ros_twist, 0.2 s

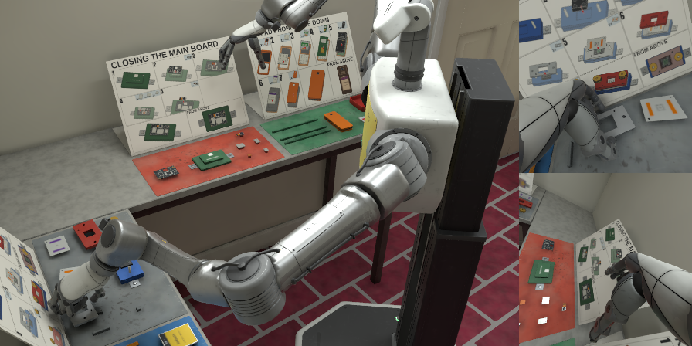R 483 -474 241, 0 0 -100, 100 0 0, 104, tips 9 -10 133, 25 112 135, 7 113 135, -11 113 131. L 771 350 19, 14 -20 -97, -78 -62 1, 37, tips 13 -14 127, 16 -88 129, 7 -47 80, -11 -43 71. Base. Camera 278 1295 1096, 7 -81 -58, -100 -9 1

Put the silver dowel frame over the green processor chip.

right_twist: {linear: {x: 0.000, y: 0.000, z: 0.000}, angular: {x: 0.00, y: 0.00, z: 0.00}}
right_gripper: {position: 0.104}
right_thumb: {thumb_x: 0.000, thumb_y: 0.000, thumb_z: 0.000}
right_index: {index_x: 0.000, index_y: 0.000, index_z: 0.000}
right_middle: {middle_x: 0.000, middle_y: 0.000, middle_z: 0.000}
right_ring: {ring_x: 0.000, ring_y: 0.000, ring_z: 0.000}
left_twist: {linear: {x: -0.002, y: 0.001, z: -0.015}, angular: {x: 0.00, y: 0.00, z: 0.00}}
left_gripper: {position: 0.031}
left_thumb: {thumb_x: 0.000, thumb_y: -0.007, thumb_z: -0.010}
left_index: {index_x: 0.000, index_y: 0.016, index_z: -0.012}
left_middle: {middle_x: 0.000, middle_y: 0.000, middle_z: 0.000}
left_ring: {ring_x: 0.000, ring_y: 0.000, ring_z: 0.000}
cmd_vel: {linear: {x: 0.000, y: 0.000}, angular: {z: 0.00}}
